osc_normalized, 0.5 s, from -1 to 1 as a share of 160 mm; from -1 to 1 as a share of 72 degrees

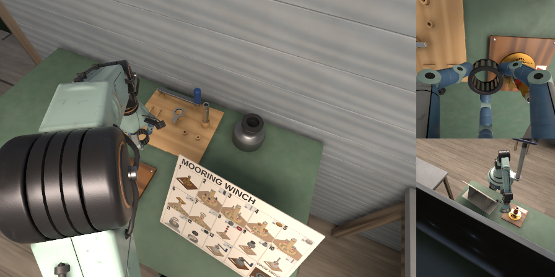R 425 290 222, 2 -1 -100, -89 46 -2, 42, tips 0 -29 146, 25 15 146, -24 14 146. Base. Camera 144 -37 867, 48 18 -86, 40 -92 4

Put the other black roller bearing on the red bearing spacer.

[-0.579, 0.441, -0.004, -0.003, 0.000, 0.166, 0.62, 0.000, 0.000, 0.000, 0.000, 0.000, 0.000, 0.000, 0.000, 0.000, 0.000, 0.000, 0.000]
